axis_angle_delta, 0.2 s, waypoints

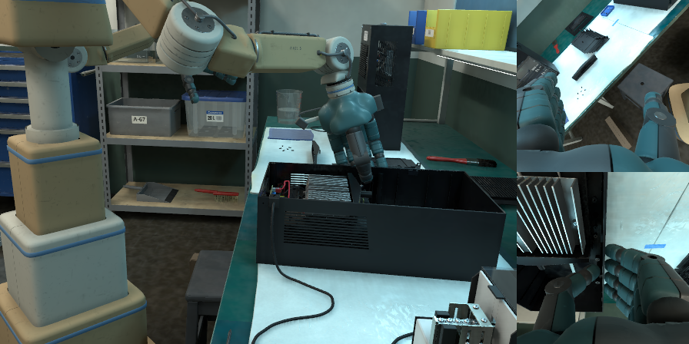R 474 -625 900, 23 -25 -94, 72 69 0, 8, tips 0 -19 180, 43 15 183, 14 15 183, -14 15 183, -43 15 183. L 571 78 1009, 31 -72 -63, -92 -7 -38, 156, tips 0 97 180, 43 -93 183, 14 -93 183, -14 -93 183, -43 -93 183. Camera -424 -1274 1225, 63 71 -30, 75 -66 2

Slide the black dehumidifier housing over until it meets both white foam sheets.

right position: 0.0 0.0 0.0; gripper: 0.1; thumb: 0.0 0.4 0.0; index: 0.0 -0.4 0.0; middle: 0.0 -0.4 0.0; ring: 0.0 -0.4 0.0; little: 0.0 -0.4 0.0
left position: 0.0 0.0 0.0; rotation: -0.72 -0.69 0.08 0.1
